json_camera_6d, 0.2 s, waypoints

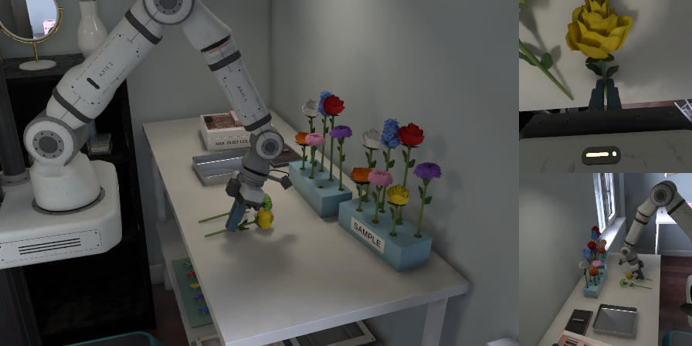R -67 126 1207, -38 89 27, 32 40 -86, 4. Camera 660, -1 -90 -43
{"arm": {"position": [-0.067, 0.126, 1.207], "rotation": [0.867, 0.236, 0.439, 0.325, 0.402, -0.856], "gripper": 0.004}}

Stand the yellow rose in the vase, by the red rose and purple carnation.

{"arm": {"position": [-0.063, 0.103, 1.200], "rotation": [0.887, 0.188, 0.421, 0.324, 0.395, -0.859], "gripper": 0.000}}
